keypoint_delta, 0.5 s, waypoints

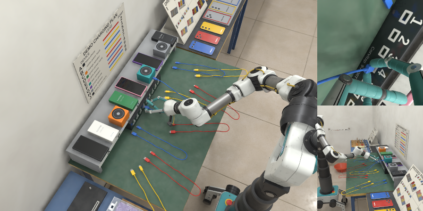R -75 1347 879, -74 56 38, -50 -83 25, 39, tips 0 53 154, 11 0 199, -13 1 200. Base. Camera 1385, -1 83 55, 100 1 0

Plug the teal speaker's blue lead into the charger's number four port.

R502502498498495502502503500t500500500i507506501m495504500 B500500500
